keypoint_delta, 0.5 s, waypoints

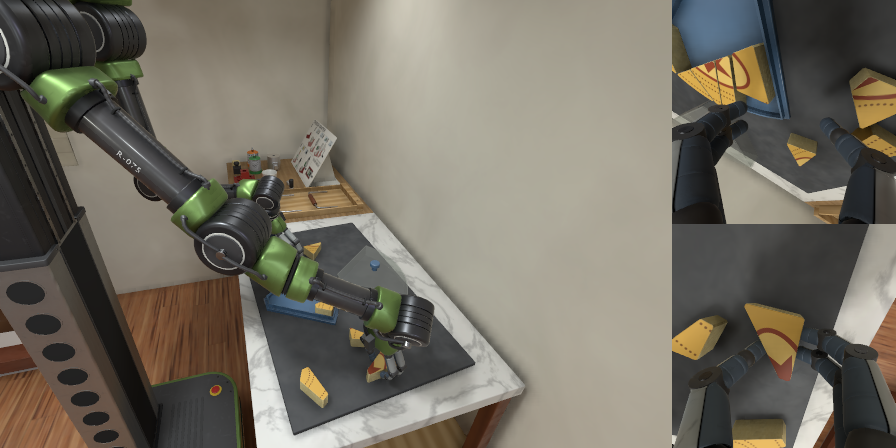R 133 663 501, 10 99 8, 62 0 -78, 32, tips 0 -27 145, 12 25 146, -12 18 146. L -126 616 869, 40 92 -5, -65 32 69, 80, tips 0 49 145, 12 -48 146, -12 -48 146. Base. Camera 1585, 2 50 87, 100 -4 0

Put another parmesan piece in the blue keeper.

R481465505530499488518493519t500510498i500492498m500492498 L472500542498507412542474616t500500500i500500500m500500500 B500500500
